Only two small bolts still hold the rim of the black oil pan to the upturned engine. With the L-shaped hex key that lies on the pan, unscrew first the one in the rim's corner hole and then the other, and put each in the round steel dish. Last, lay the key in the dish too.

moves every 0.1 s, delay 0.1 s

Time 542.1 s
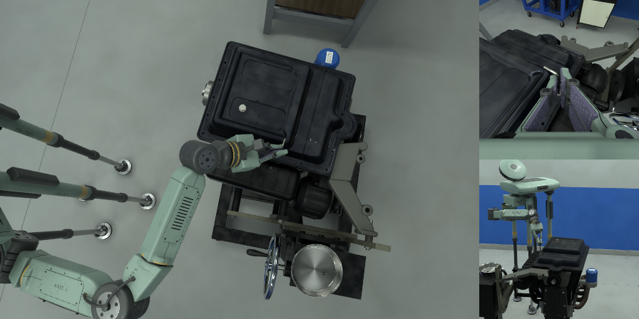C580 R523712295580560502503500400004e433684214

R500498504499550500500
R499499504499542500500
R498500502500531500500
R498502501500518500500
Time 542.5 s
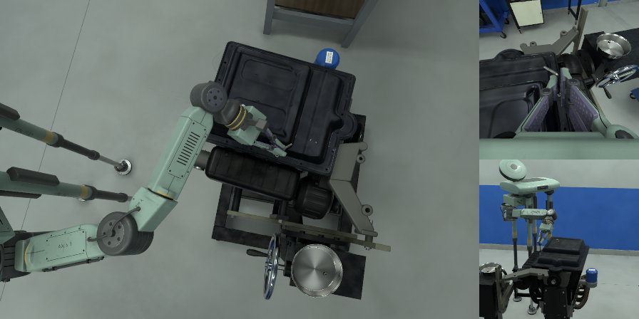C580 R524711297568559456445500416004e432685249

R499502500500509500500
R499502500
hold
hold
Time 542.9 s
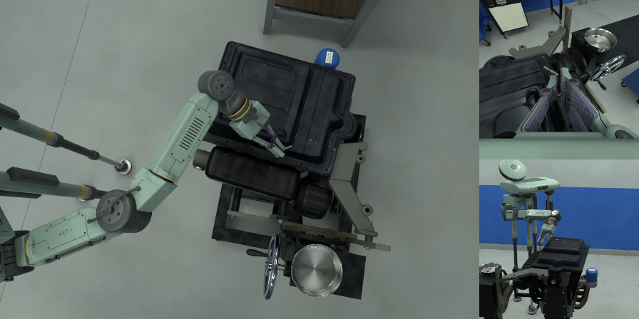C580 R523711297564559451439500421004e431686255

R500500500
R500501500
R500503500
R500504500
R500504500
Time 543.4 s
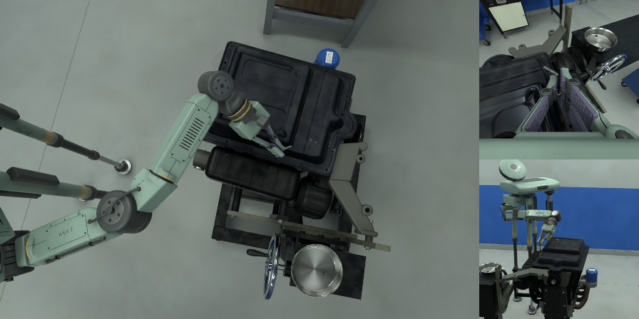C580 R523712297564559451439500421004e431687255

R500504500
R500504500
R500505500
hold
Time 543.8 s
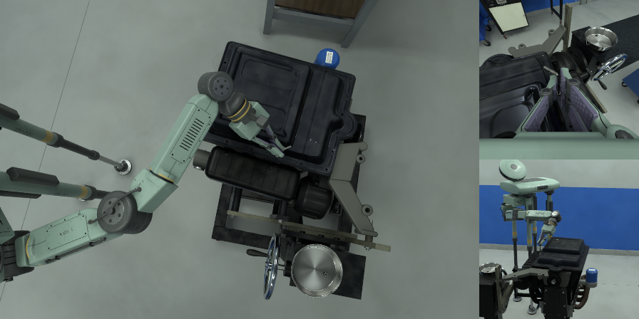C580 R523713297564558451439500421004e431687254

hold
R501503499
R501501499
hold
hold
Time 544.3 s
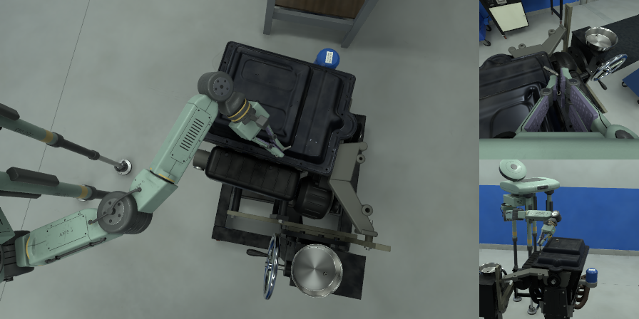C580 R523713297564559451439500421004e431687254

R500502499
R500503499
R501504499
R501505499
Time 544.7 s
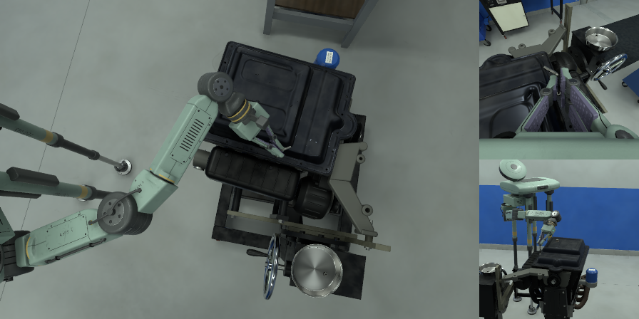C580 R523713297564559451439501421004e431687254

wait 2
R501502499
R501500499
hold
R500499500
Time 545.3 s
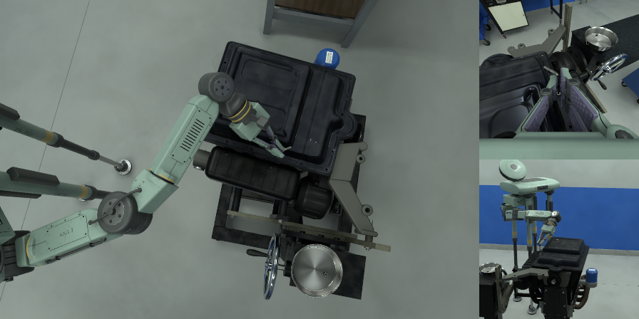C580 R523713296564559451439500421004e431687254

hold
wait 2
R500501500
R500502500
R500503500
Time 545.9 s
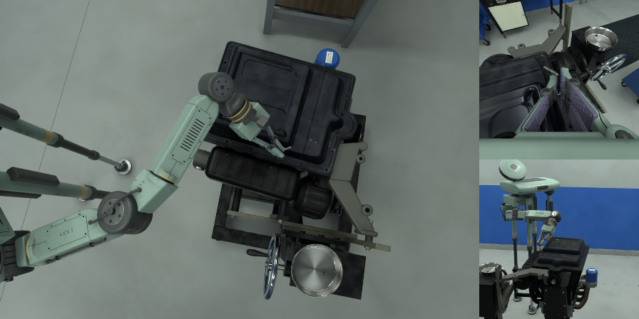C580 R523713296564559451439500421004e431687254

R500503500
hold
R500501500
hold
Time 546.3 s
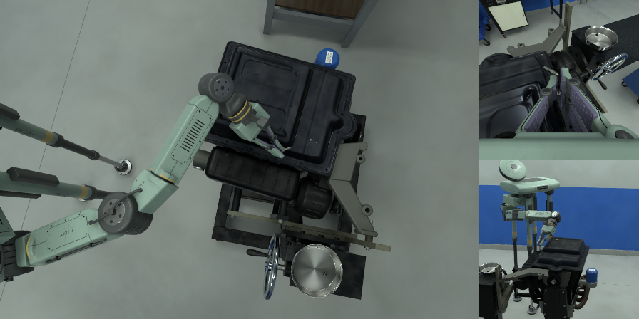C580 R523714296564559451439500421004e432687254

hold
R500501500499496500500
R499500500499490500500
R500500499500484500500
R500500498501478501500
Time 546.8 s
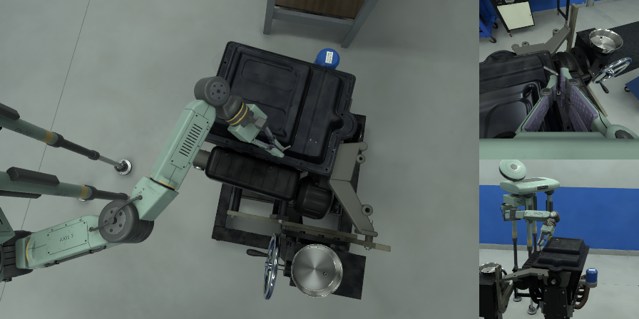C580 R523714296570558459450500413004e433685244

R500500497501473501500
R500500497500470500500
R500500497500469500500
R500500498500470501500
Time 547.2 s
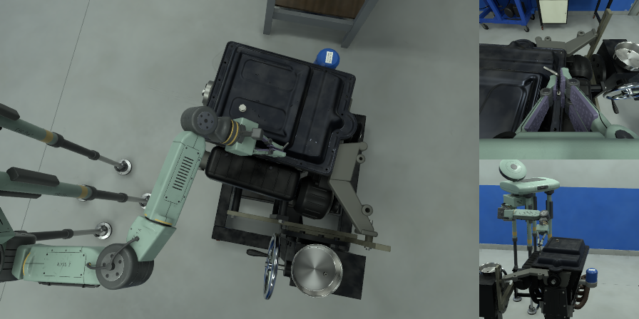C580 R523714295581558491489500401004e434683220

R501500498501469501500
R501500498501469501500
R501500497500469500500
R501500498500469500500
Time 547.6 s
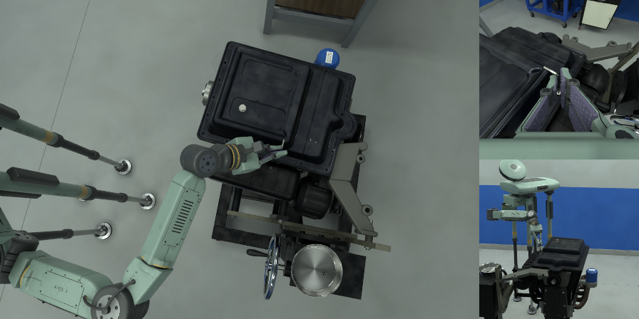C580 R523714295576559527533500406004e431687201

R502500498500468500500
R503500498501469500500
R503500498501470500500e503533493
R503500498501469500500
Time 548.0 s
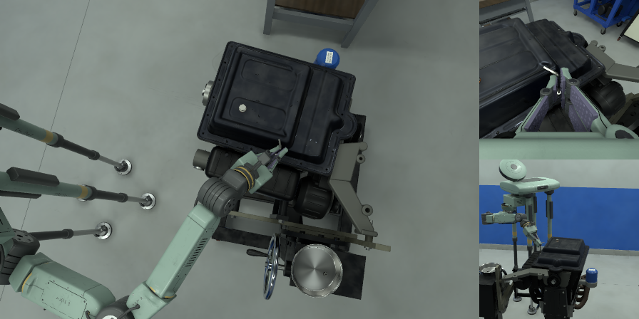C580 R524714294556559558572501430004e430698193

R503500499500469500500
R503500499500469499500
R503500500500471499500
R502501500500474499500
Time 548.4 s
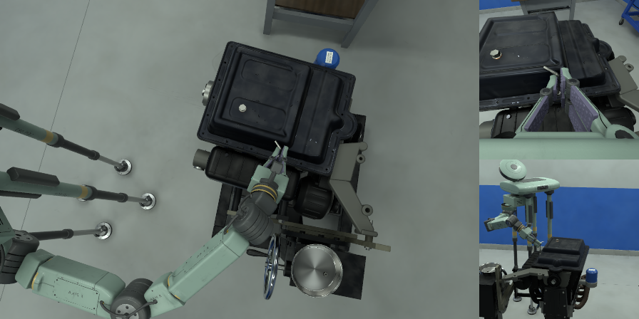C580 R525714293525558577595502468004e435707204

R502500500499479499500
R501499500500485499500
R500495501500492499500
R501492500499499500500
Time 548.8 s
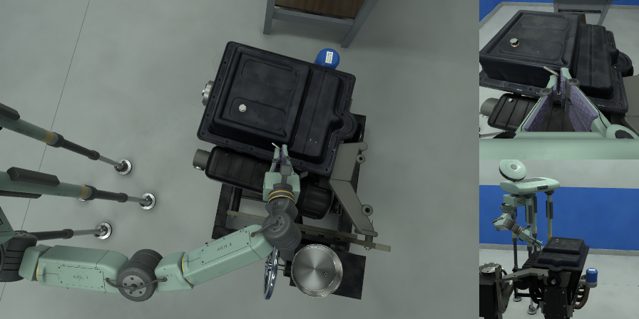C580 R525713293507558581600501491004e438702219

R501493500499508500500
R500497499500515500500
R498499498500523500500
R498498500500529500500
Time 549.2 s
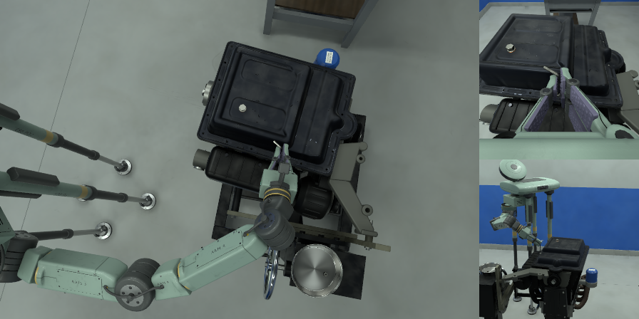C580 R526711293523559577596501471004e435704206

R496499502500533499500
R496500501500534500500
R496501501501533500500
R497501502500533501500e492462501
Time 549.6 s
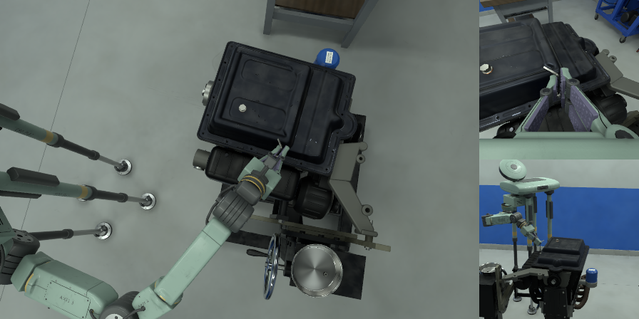C580 R524711294557559557571500429004e429693193

R497501502500533501500e501482514
R498500503500537500500e508491529
R500500503500543500500
R500499504500549500500
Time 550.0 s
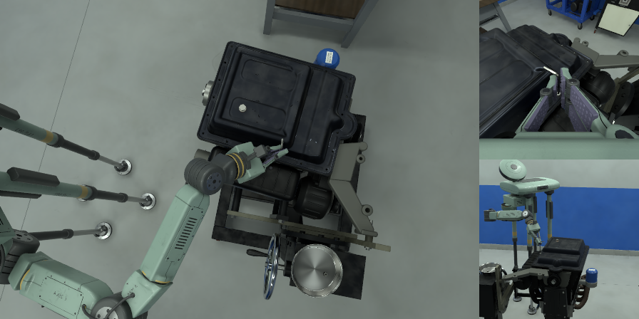C580 R523712295578559521526500403004e431686204

R500498504500552500500
R500498504499552500500
R499499503499544500500
R498499503499534500500
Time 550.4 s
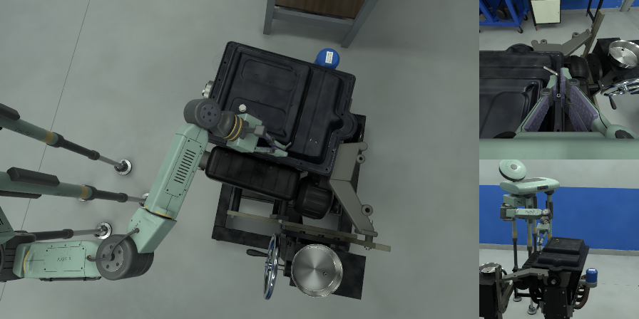C580 R524711296573559465457500410004e433683240

R498501501500522500500
R498503501500512500500
R499503500500505500500
hold
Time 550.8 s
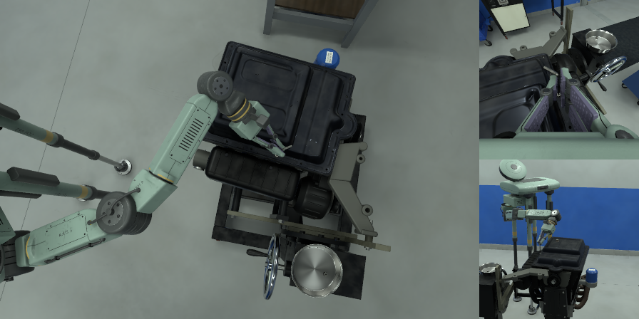C580 R523711297564558450439500421004e431686255

hold
R499503500500500501500
R499505500500500502500
R499505500
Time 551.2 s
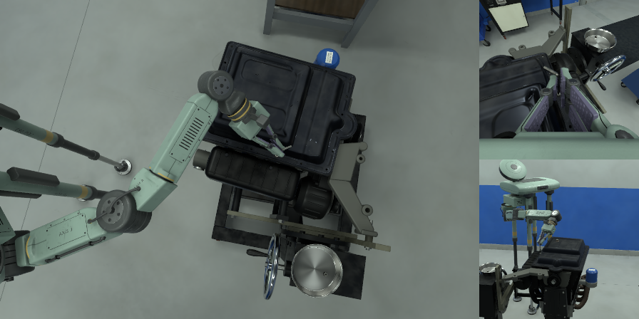C580 R523712297564559450439499421004e431687255

R500504501
R500504500
R500505500
hold
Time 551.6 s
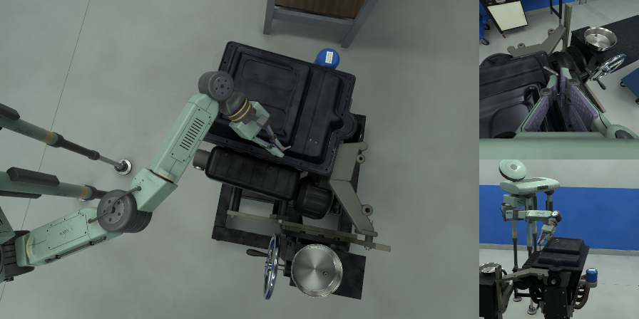C580 R523713297564559450439499421004e431687255

hold
R501502500
R501500500
hold
hold
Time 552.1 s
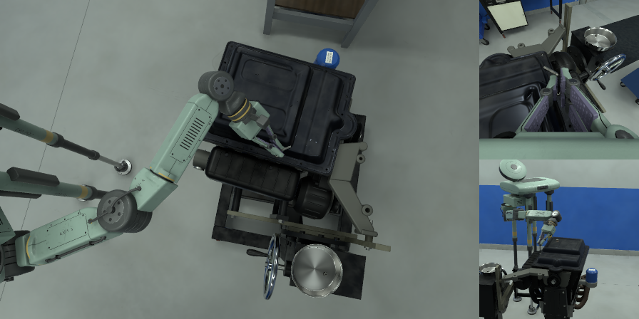C580 R523713297563559450439499421004e431687255

hold
R501499501
hold
hold
R500499499
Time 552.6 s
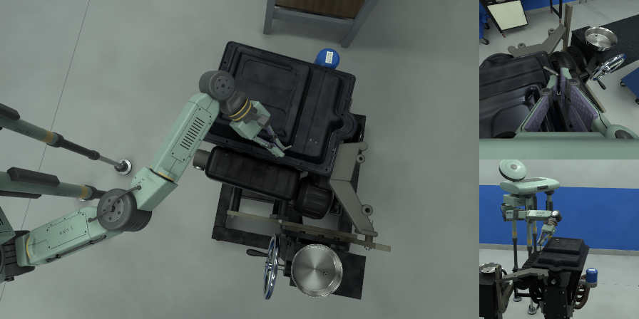C580 R523712297563559450439499421004e431687256

hold
hold
hold
R500502501
R500503500
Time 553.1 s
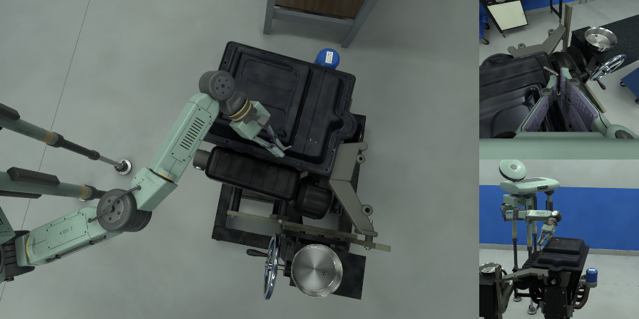C580 R523712297563559450439499421004e431687256

R500504500
R500504500
hold
hold
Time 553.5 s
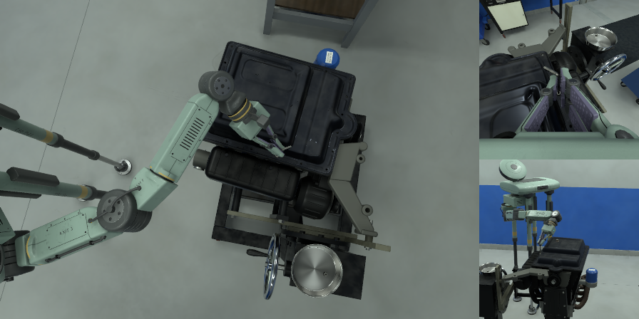C580 R523713297564559450439499421004e431687255

R501502499
R501501499
hold
hold
hold
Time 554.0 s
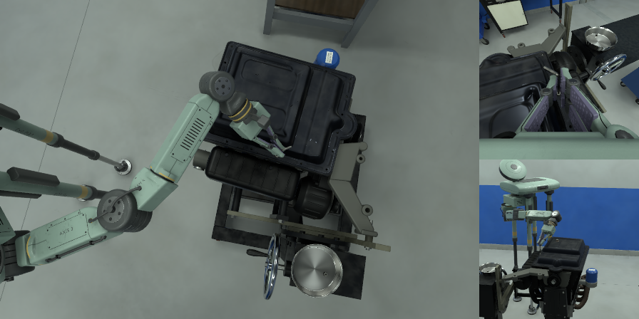C580 R524713297563559450439499421004e431687255

R499500500
hold
hold
R500501500
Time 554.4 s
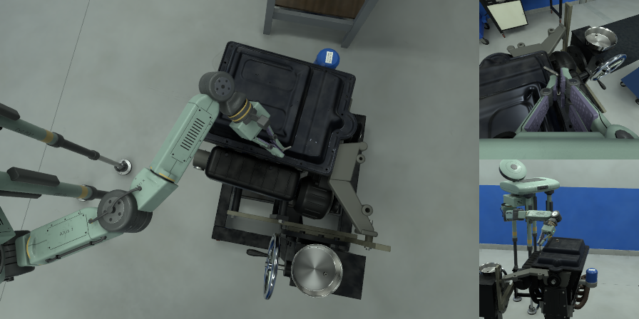C580 R523713297563559450439499421004e431687255

hold
R500502500
hold
R500501500
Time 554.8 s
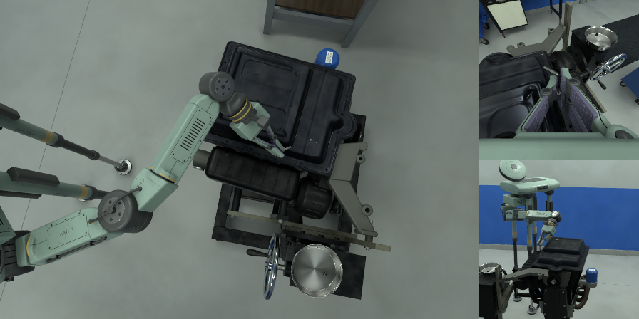C580 R523714297563559450439499421004e431687255

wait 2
R500500500500496500500
R500500500500490500500
R501500498501483500500
R500500498501478500500
